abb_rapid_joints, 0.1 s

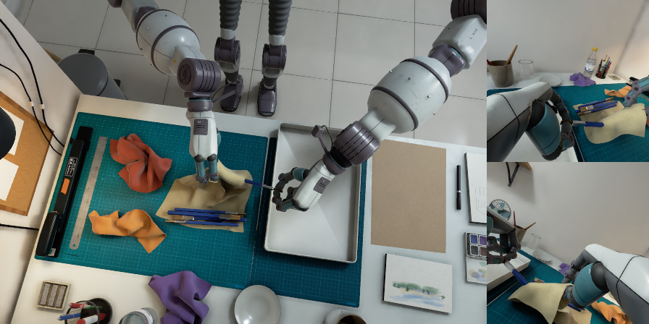R joints 28 22 -37 112 -14 -54 49, 688 -31 119, 47 13 -88, 88 4 47, 0, tips 22 51 151, 30 69 153, 6 67 153. L joints 55 51 -64 95 64 -25 47, 704 147 74, -4 -64 -77, -100 6 0, 0, tips 24 -47 133, 29 -66 136, 9 -56 79. Torso joints 529. Base. Camera 924 78 1038, -29 -3 -96, -14 99 1
T_ROB_R: MoveAbsJ [28.1,22.1,-37.2,112.0,-14.4,-54.3,49.0], vmax, fine, tool0;
T_ROB_R: g_MoveTo 0.0;
T_ROB_R: Set_thumb [22.1,51.0,151.0];
T_ROB_R: Set_index [30.4,68.8,153.2];
T_ROB_R: Set_middle [5.8,67.3,152.9];
T_ROB_L: MoveAbsJ [54.7,51.2,-64.3,95.1,64.2,-25.1,47.1], vmax, fine, tool0;
T_ROB_L: g_MoveTo 0.0;
T_ROB_L: Set_thumb [24.3,-47.1,133.0];
T_ROB_L: Set_index [28.7,-65.9,135.5];
T_ROB_L: Set_middle [8.5,-55.7,78.9];
Set_torso [529.1];
Set_base [0.0,0.0,0.0];

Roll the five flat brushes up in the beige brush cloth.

T_ROB_R: MoveAbsJ [28.1,22.2,-37.1,112.1,-14.3,-54.2,49.0], vmax, fine, tool0;
T_ROB_R: g_MoveTo 0.3;
T_ROB_R: Set_thumb [22.9,56.2,149.3];
T_ROB_R: Set_index [30.0,64.2,151.6];
T_ROB_R: Set_middle [5.8,67.6,152.8];
T_ROB_L: MoveAbsJ [55.0,51.8,-64.6,94.8,66.2,-24.7,45.4], vmax, fine, tool0;
T_ROB_L: Set_thumb [25.2,-53.5,129.8];
T_ROB_L: Set_index [29.1,-59.5,132.0];
T_ROB_L: Set_middle [8.6,-54.9,79.5];
Set_base [0.1,0.2,0.0];
